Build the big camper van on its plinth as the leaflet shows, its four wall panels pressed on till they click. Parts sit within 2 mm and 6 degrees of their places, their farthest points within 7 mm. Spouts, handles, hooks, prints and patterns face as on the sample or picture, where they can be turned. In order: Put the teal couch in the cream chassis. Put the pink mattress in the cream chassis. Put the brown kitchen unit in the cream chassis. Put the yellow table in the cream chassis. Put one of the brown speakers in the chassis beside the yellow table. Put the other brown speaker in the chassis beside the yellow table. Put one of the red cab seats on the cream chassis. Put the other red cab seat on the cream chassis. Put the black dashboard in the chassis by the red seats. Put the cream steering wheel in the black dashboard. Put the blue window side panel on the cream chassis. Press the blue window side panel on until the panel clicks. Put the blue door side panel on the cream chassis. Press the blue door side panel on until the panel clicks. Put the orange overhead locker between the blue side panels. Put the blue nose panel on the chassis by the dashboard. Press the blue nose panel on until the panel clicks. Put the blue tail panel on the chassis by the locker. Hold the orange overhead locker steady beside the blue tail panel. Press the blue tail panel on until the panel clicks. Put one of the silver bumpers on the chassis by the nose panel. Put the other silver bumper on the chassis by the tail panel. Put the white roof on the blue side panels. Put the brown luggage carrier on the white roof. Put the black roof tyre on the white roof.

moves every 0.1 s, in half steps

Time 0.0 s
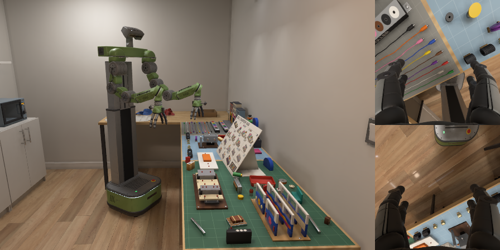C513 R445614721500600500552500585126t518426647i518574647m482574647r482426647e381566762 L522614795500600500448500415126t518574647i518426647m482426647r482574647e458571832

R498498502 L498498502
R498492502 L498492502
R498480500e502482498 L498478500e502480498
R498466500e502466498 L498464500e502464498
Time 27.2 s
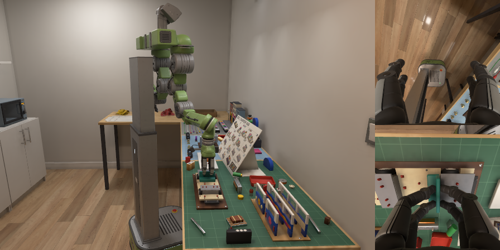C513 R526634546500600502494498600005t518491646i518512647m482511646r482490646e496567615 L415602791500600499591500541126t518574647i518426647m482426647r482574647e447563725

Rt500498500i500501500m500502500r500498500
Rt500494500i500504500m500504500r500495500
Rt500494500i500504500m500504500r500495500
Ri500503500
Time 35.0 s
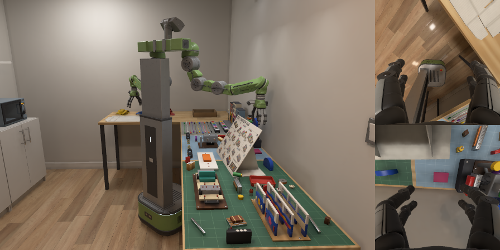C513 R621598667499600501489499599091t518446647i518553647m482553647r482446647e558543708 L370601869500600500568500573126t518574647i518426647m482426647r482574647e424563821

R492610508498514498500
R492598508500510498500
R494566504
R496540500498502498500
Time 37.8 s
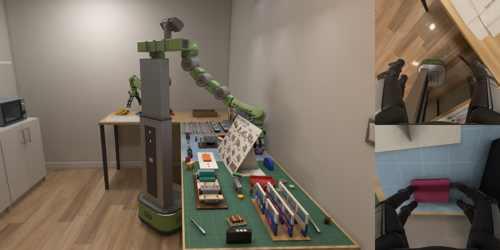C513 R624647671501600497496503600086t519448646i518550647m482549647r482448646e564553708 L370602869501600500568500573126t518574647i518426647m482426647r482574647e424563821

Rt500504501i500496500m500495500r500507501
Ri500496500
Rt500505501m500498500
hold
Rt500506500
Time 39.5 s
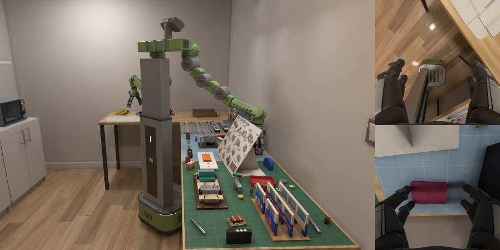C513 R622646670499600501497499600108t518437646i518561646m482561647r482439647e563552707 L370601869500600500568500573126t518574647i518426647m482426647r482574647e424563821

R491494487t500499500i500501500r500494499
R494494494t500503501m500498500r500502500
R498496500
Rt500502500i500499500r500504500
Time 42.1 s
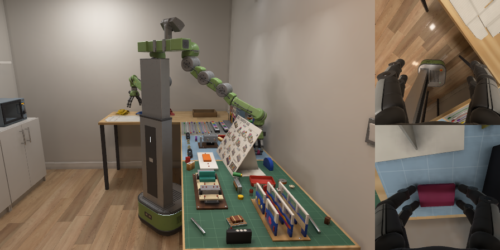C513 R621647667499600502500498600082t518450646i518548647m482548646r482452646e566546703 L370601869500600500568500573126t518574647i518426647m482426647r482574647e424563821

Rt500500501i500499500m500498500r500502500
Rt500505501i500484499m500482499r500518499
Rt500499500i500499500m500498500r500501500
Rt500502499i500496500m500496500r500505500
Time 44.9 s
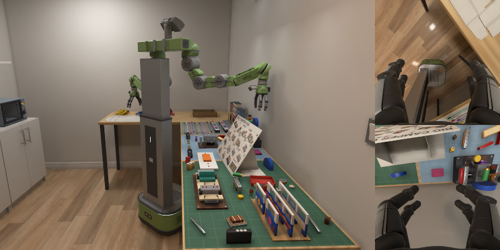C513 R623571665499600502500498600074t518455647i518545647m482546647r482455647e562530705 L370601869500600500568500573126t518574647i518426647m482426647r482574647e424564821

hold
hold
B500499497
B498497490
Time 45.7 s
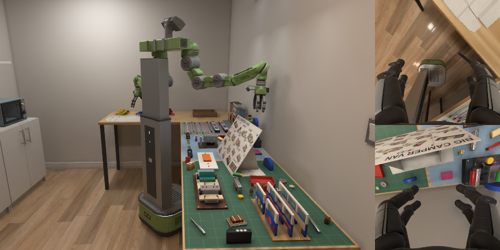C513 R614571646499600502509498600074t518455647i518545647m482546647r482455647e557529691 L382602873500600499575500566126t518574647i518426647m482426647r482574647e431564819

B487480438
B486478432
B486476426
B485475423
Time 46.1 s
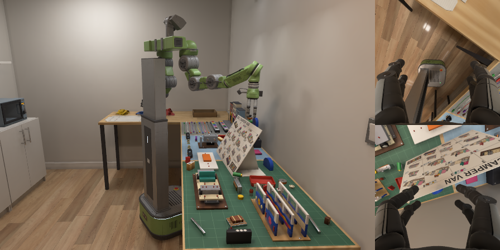C513 R590571606500600502529498596074t518455647i518545647m482546647r482455647e543529662 L408601874500600500587500550126t518574647i518426647m482426647r482574647e445564813

B484475421
B484475421
B484476424
B485477428
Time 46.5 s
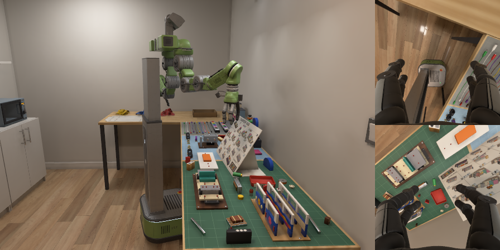C513 R552571566500600503551498586074t518455647i518545647m482546647r482455647e520529632 L438601870500600500596500528126t518574647i518426647m482426647r482574647e460564801

B487479433
B489481440
B490483448
B492486458
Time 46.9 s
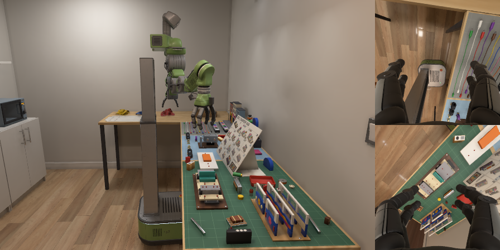C513 R516571543501600503565498576074t518455647i518545647m482546647r482455647e497529613 L460601862500600500599500510126t518574647i518426647m482426647r482574647e469564791

B494490468
B496494480
B498497491
hold
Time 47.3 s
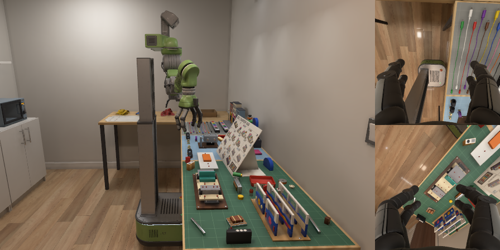C513 R502571535501600503570497571074t518455647i518545647m482546647r482455647e488529607 L468601858500600500600500503126t518574647i518426647m482426647r482574647e472564786

hold
hold
hold
hold
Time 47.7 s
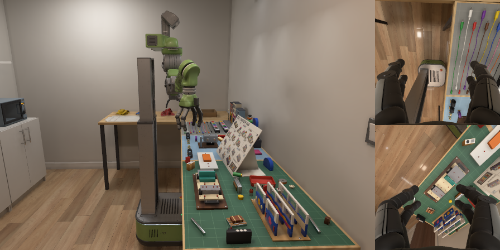C513 R503571536501600502570498571074t518455647i518545647m482546647r482455647e488529607 L468601859500600499600500504126t518574647i518426647m482426647r482574647e472564786

hold
hold
hold
hold
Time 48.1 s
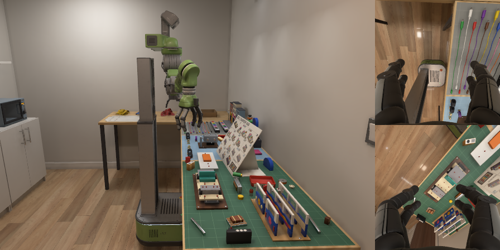C513 R503571536501600502570498571074t518455647i518545647m482546647r482455647e488529607 L468601858500600500600500504126t518574647i518426647m482426647r482574647e472564786

R507514510500504500500
R515536517500512500500
R528564530500522500500
R536586540498532500500
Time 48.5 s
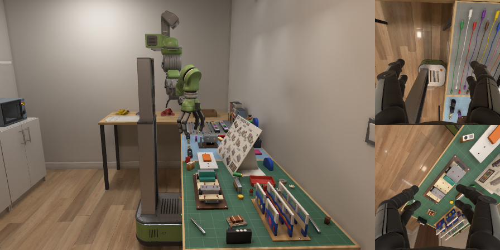C513 R506579539501600502576498564074t518455647i518545647m482546647r482455647e489536610 L468601858500600499600500504126t518574647i518426647m482426647r482574647e472564786

R541598546498542500500
R545600547498548498500
R545600545498548498500
R543602546500548498500
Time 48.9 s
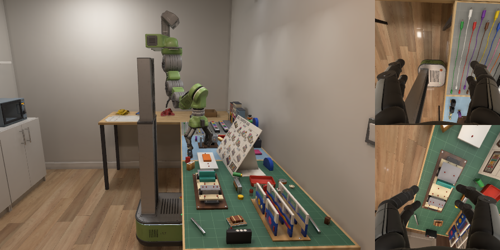C513 R515600548502600500593498536074t518455647i518545647m482546647r482455647e492554620 L468601858500600499600500504126t518574647i518426647m482426647r482574647e472564786

R543602546500546500500
R541600544498544500500
R532590534498534498500
R522574525498522498500
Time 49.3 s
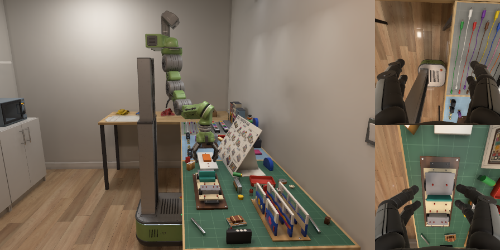C513 R524622557502600500600498506074t518455647i518545647m482546647r482455647e494565628 L468601858500600499600500504126t518574647i518426647m482426647r482574647e472564786

R509552513
R500532504
hold
R498502500
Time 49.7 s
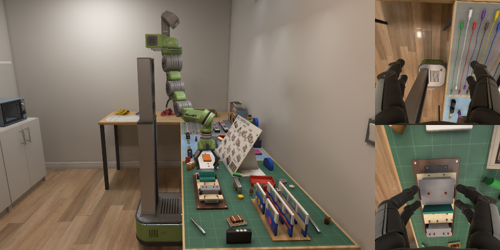C513 R525630559502600499600498502074t518455647i518545647m482546647r482455647e494568630 L468601858500600499600500504126t518574647i518426647m482426647r482574647e472564786

hold
hold
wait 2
R498498498
hold
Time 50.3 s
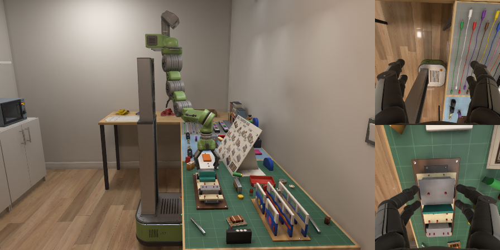C513 R525630559502600499600498502074t518455647i518545647m482546647r482455647e494568630 L468601858500600499600500504126t518574647i518426647m482426647r482574647e472564786

hold
hold
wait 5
R498482498t500495500i500505500m500505500r500495500
R494464492500496500500t500489500i500511500m500510500r500489500
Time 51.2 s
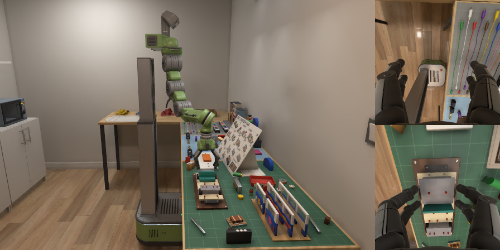C513 R525629558502600499600498502076t518454647i518546647m482546647r482454647e494567630 L468601858500600499600500504126t518574647i518426647m482426647r482574647e472564786

R489436481500486500500t500485500i500515500m500515500r500485500
R484416473500478500500t500483500i500517500m500517500r500483500
R482402465500472500500t500485500i500518500m500518500r500482500
R478398463502468502500t500487500i500513500m500513500r500487500
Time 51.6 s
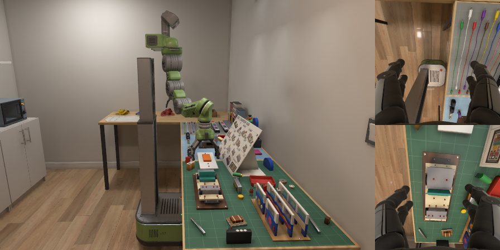C513 R522612552502600499599498517117t518434647i518567647m482567647r482433647e494561624 L468601858500600499600500504126t518574647i518426647m482426647r482574647e472564786

R480396463502466502500
R480396463500466502500m500502500
R480398463500466502500
R480398465500468500500
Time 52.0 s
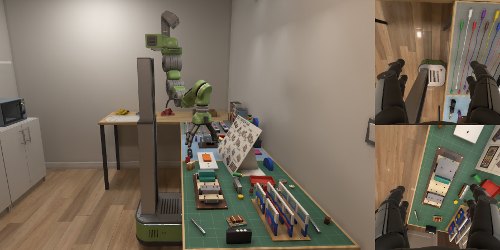C513 R518590544501600500591499541126t518426647i518573647m482574647r482427647e494548615 L468601858500600499600500504126t518574647i518426647m482426647r482574647e472564786

R482410469500474500500
R484426475500480502500
R489448483500488502500
R493468490500494500500
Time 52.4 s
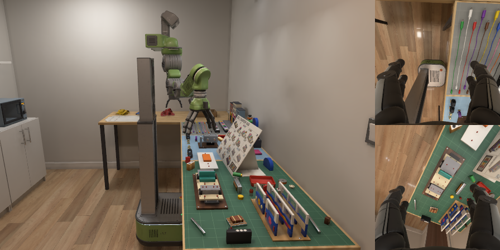C513 R515575538501600500584499554126t518426647i518573647m482574647r482427647e494535609 L468601858500600499600500504126t518574647i518426647m482426647r482574647e472564786

R496484496
hold
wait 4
R500500504
hold
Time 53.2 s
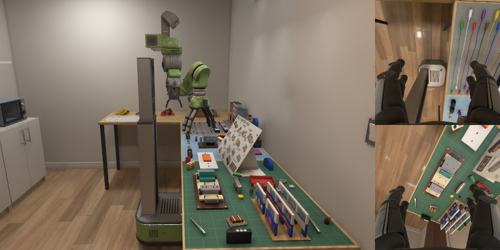C513 R515573538501600500583499555126t518426647i518573647m482574647r482427647e494534608 L468601858500600499600500504126t518574647i518426647m482426647r482574647e472564786

hold
hold
B501502503
B505507513
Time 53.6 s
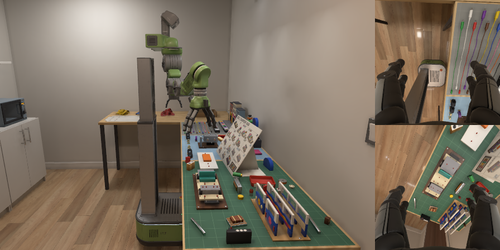C513 R516573538501600500583499556126t518426647i518573647m482574647r482427647e494534609 L467601858500600500600500504126t518574647i518426647m482426647r482574647e472564787

B510514526
B515522540
B519529552
B522535562
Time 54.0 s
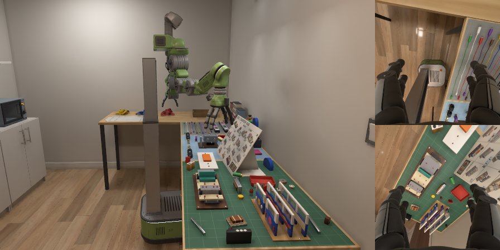C513 R546573558501600500575499566126t518426647i518573647m482574647r482427647e512534623 L455601869500600500599500517126t518574647i518426647m482426647r482574647e470564798

B525539569
R498496504 B526542573
B526542574
B525541573
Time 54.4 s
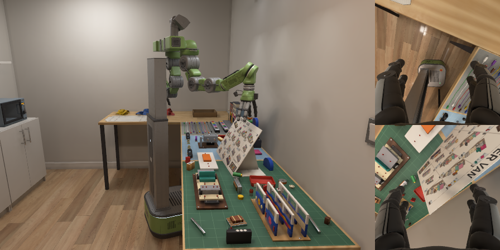C513 R590573602501600500559500581126t518426647i518573647m482574647r482427647e541534656 L434601886500600499592500538126t518574647i518426647m482426647r482574647e463564817

B524539569
B522535562
B519529553
B515523542
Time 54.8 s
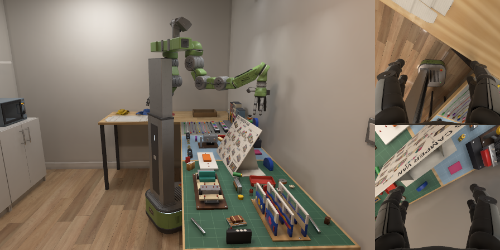C513 R616572643501600500544500590126t518426647i518573647m482574647r482427647e561534689 L413602895500600499584500554126t518574647i518426647m482426647r482574647e454564833

B510516529
B505508515
hold
hold
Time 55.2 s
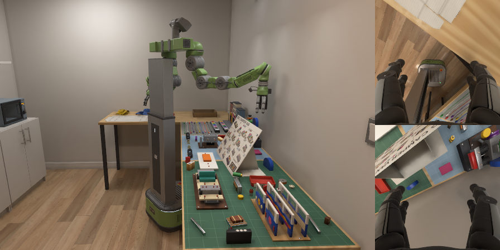C513 R621572652501600500540500592126t518426647i518573647m482574647r482427647e565534699 L407602895501600499582500557126t518574647i518426647m482426647r482574647e450564837

hold
hold
hold
hold
